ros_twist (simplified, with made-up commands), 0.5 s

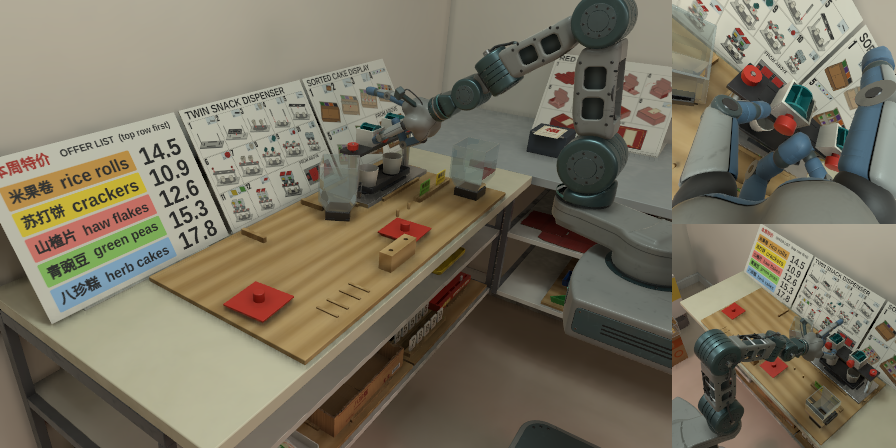R 703 -71 178, 82 -5 -56, -5 -100 0, 54, tips 0 -37 157, 118 0 143, 0 36 158, 21 0 107. Base. Camera 11 1082 607, 53 -72 -45, -80 -60 2

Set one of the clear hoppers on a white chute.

twist: {linear: {x: -0.120, y: 0.120, z: 0.061}, angular: {x: -0.28, y: 0.78, z: 0.34}}
gripper: {position: 0.102}
thumb: {thumb_x: 0.000, thumb_y: -0.014, thumb_z: 0.002}
index: {index_x: -0.010, index_y: 0.000, index_z: -0.002}
middle: {middle_x: 0.000, middle_y: 0.014, middle_z: 0.002}
ring: {ring_x: -0.104, ring_y: 0.000, ring_z: 0.029}
cmd_vel: {linear: {x: 0.000, y: 0.000}, angular: {z: 0.000}}
